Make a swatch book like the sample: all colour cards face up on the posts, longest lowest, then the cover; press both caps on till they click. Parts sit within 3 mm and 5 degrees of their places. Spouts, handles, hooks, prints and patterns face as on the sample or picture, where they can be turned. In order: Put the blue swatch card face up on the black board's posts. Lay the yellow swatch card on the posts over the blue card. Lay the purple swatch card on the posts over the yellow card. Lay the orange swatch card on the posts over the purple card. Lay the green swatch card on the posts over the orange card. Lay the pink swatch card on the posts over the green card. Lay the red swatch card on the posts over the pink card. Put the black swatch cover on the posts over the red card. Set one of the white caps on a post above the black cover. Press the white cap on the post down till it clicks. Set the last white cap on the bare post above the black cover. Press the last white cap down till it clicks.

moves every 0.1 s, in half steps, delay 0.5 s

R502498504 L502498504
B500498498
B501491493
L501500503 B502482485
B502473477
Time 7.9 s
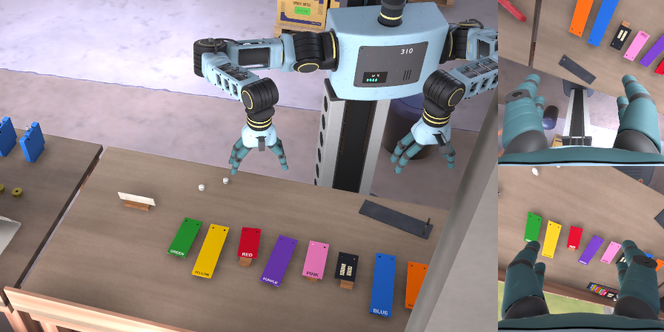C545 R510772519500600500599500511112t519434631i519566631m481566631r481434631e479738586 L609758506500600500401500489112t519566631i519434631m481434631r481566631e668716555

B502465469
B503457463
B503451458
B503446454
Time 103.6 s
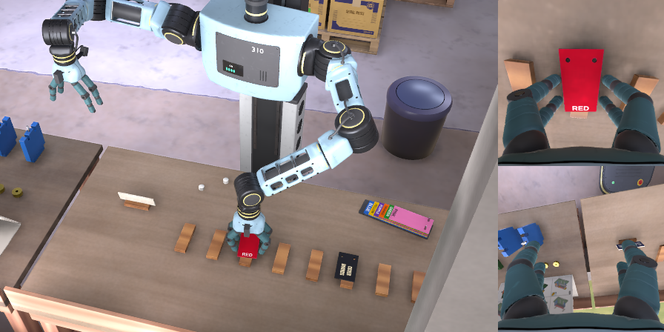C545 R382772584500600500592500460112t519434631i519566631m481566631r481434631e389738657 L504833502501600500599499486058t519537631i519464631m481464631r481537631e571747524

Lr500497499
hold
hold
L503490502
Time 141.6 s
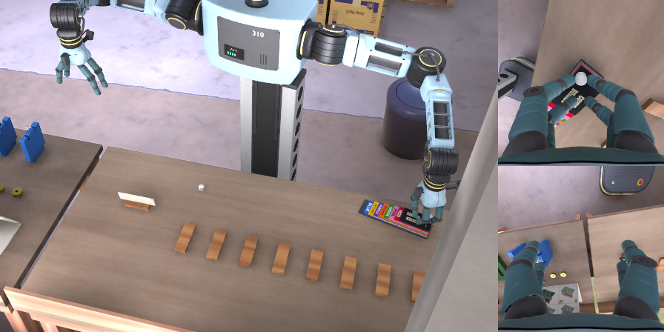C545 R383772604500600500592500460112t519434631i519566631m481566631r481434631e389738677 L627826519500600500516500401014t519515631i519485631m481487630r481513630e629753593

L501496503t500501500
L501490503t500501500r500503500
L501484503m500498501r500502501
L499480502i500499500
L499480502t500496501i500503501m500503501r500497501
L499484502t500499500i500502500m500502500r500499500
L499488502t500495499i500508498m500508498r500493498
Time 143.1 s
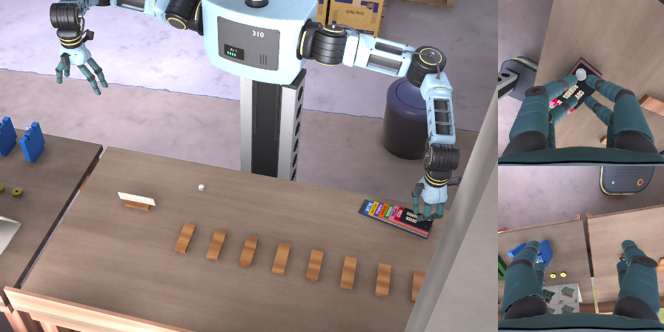C545 R383772603500600500592500460112t519434631i519566631m481566631r481434631e389738677 L627822519500600500516500401008t519512630i519488630m481489630r481512630e629753594

Lt500495500i500505500m500505500r500495500
L499500502r500495500
L499506502t500497499i500505498m500506498r500495498
L499512502t500496498i500507497m500507497r500494497
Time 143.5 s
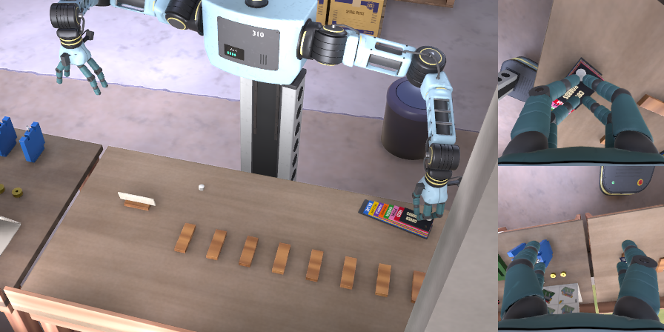C545 R383772603500600500592500460112t519434631i519566631m481566631r481434631e389738677 L627822519500600500516500401003t519509631i519491631m481491631r481510631e629753594

L501516503t500496498m500507497r500493497
L501520503t500494498i500509497m500509496r500492497
L501526503t500493497i500510496m500510495r500490496
L502532501
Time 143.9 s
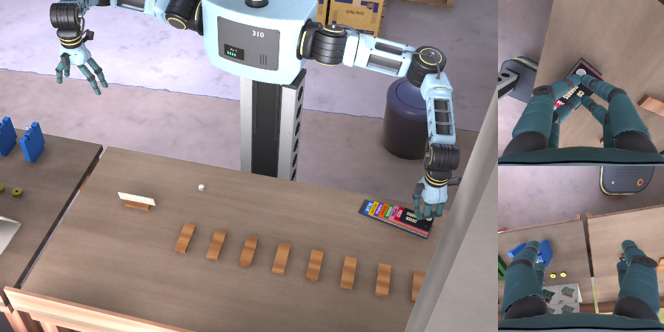C545 R383772604500600500592500460112t519434631i519566631m481566631r481434631e389738677 L627822519500600500516500401000t519506632i519493632m481494632r481507632e629753594

L502536501
L502534501r500491496
hold
hold
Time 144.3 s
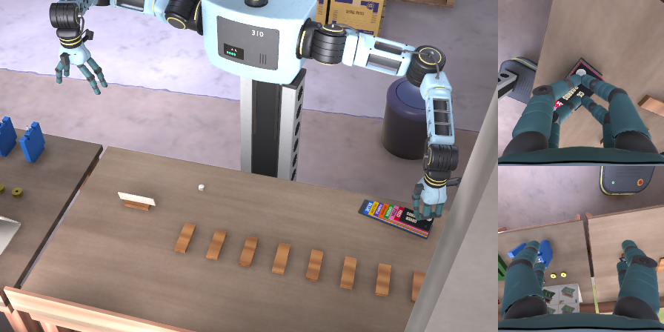C545 R382772604500600500592500460112t519434631i519566631m481566631r481434631e389738677 L627823519501600499516499401000t519506631i519494631m481495631r481506631e629752594

L504534500
hold
hold
hold
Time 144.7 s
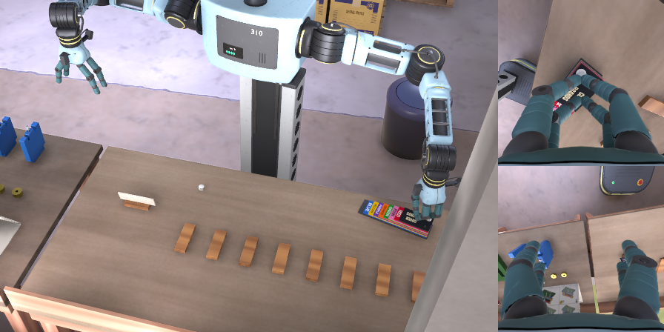C545 R382772605500600500592500460112t519434631i519566631m481566631r481434631e389738677 L627823519502600499516499401000t519507631i519494631m481495631r481506631e629752593

L504526500m500510496
L503518502
L503510502
L503504502
L502498501
L502492501
L502490501
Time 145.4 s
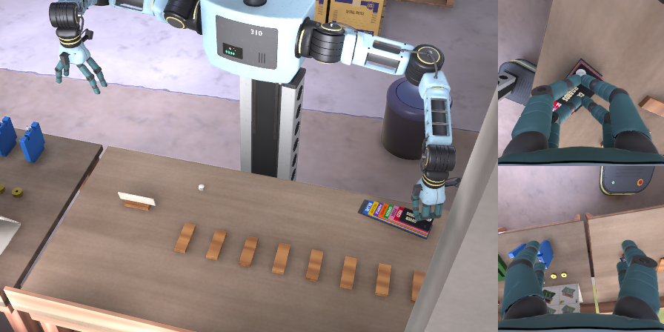C545 R382772604500600500592500460112t519434631i519566631m481566631r481434631e389738677 L627823519502600499516499401000t519506630i519493631m481495632r481506631e629752593

L501488503t500494498
L495486504t500499499i500504498m500504497r500496498
L487486506t500508500i500493499m500493499r500507499
L469486509t500514500i500486500m500485499r500513500e501506510
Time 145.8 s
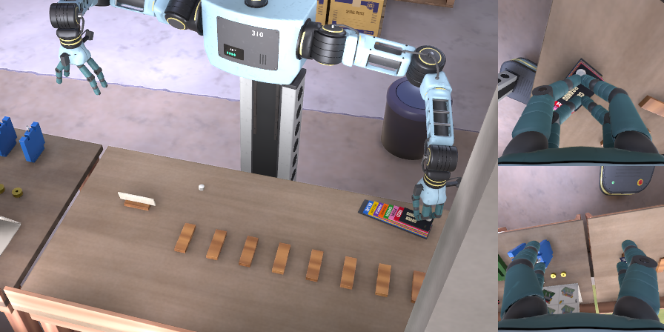C545 R382772604500600500592500460112t519434631i519566631m481566631r481434631e389738677 L627823519501600500516500401000t519506631i519493631m481495632r481506631e629752594

L448486513t500514500i500486500r500513500e502508513
L419490518t500509500m500489500e501510510
L396494525
L377496528
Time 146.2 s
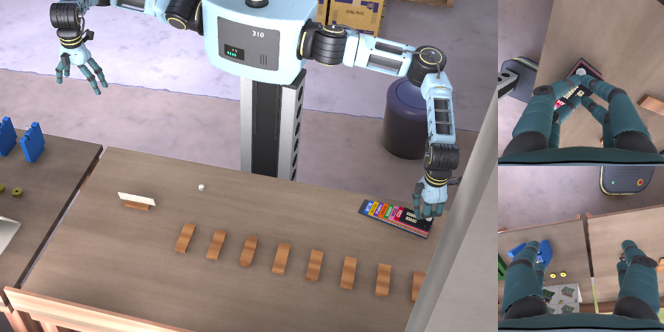C545 R383772604500600500592500460112t519434631i519566631m481566631r481434631e389738677 L626821519500600500516500401000t519507631i519493631m481494631r481508631e629752594

L364498532
L358498533
L353500535
L353500535501500503500
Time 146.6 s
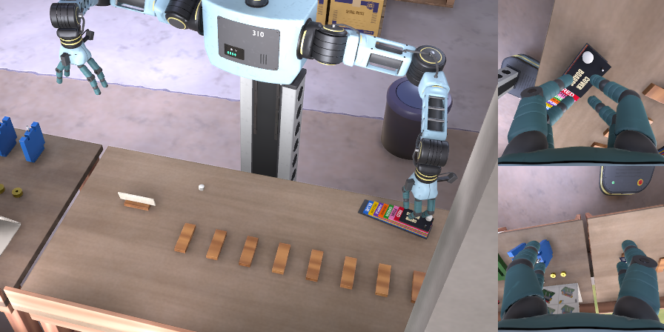C545 R383772604500600500592500460112t519434631i519566631m481566631r481434631e389738677 L616819521500600500516500401025t519521631i519480631m481480631r481520631e630753596

L353500535
L353500535
L353500535
L352500536
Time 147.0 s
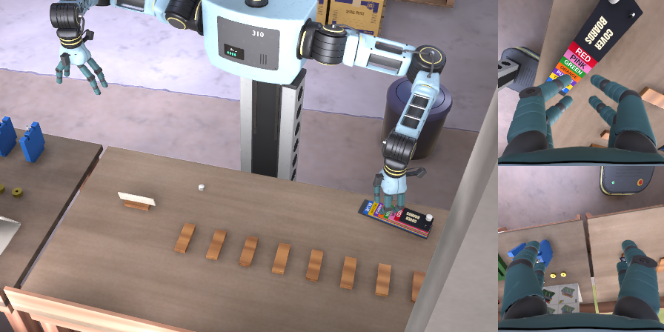C545 R382772604500600500592500460112t519434631i519566631m481566631r481434631e389738677 L595819526501600499516499401026t519521631i519479631m481479631r481520631e629752594

L353500537
Re500502500 L352500536502500504500e436470398
L353500535e420466393
L353500535e408464393
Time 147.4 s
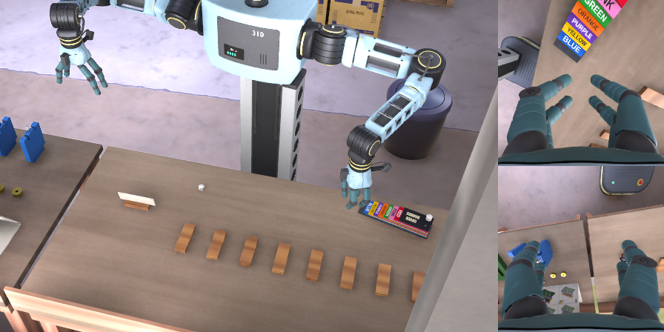C545 R382772604500600500592500460112t519434631i519566631m481566631r481434631e389738677 L573819531500600499516499401026t519521631i519479631m481479631r481520631e626749584

L355500534e392468397
L354500536
L353500535
L353498535
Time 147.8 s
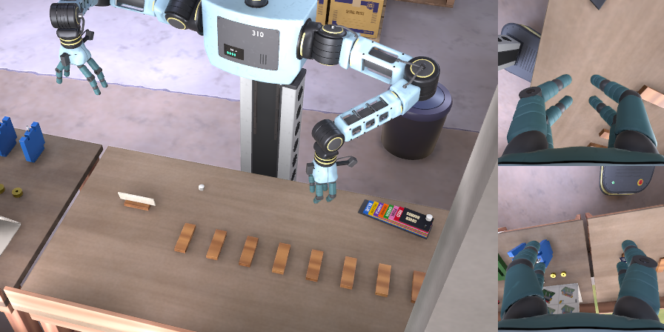C545 R382772604500600500592500460112t519434631i519566631m481566631r481434631e389738677 L550819537500600500516500401026t519521631i519479631m481479631r481520631e617745569

L352500536
L352498536e356494448
L352500536e353496460
L352498536
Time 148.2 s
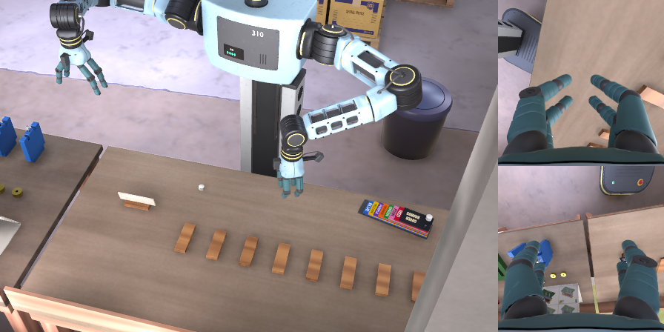C545 R382772604500600500592500460112t519434631i519566631m481566631r481434631e389738677 L528819542500600500516500401026t519521631i519479631m481479631r481520631e600740554

L352500536
L353506535
L355514534
L365524533
